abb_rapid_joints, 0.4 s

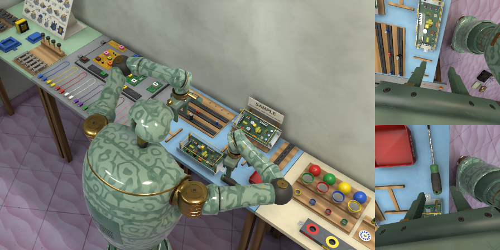R joints 97 47 -94 119 -127 103 -59, 431 -185 110, 1 0 -100, -99 -17 -1, 58. L joints 115 31 -82 113 150 -122 35, 409 96 281, 0 0 -100, -100 2 0, 50. Torso joints 280. Base. Camera -539 -695 1602, 52 41 -75, 64 -77 2
T_ROB_R: MoveAbsJ [96.7,47.0,-94.0,119.1,-127.5,103.0,-59.5], vmax, fine, tool0;
T_ROB_R: g_MoveTo 57.6;
T_ROB_L: MoveAbsJ [115.1,30.7,-82.4,112.9,150.3,-122.3,35.4], vmax, fine, tool0;
T_ROB_L: g_MoveTo 50.4;
Set_torso [279.5];
Set_base [0.0,0.0,0.0];

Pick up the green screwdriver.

T_ROB_R: MoveAbsJ [90.6,46.5,-95.2,116.5,-131.6,98.6,-52.6], vmax, fine, tool0;
T_ROB_L: MoveAbsJ [110.0,22.6,-75.2,104.9,153.1,-132.7,8.0], vmax, fine, tool0;
Set_torso [278.7];
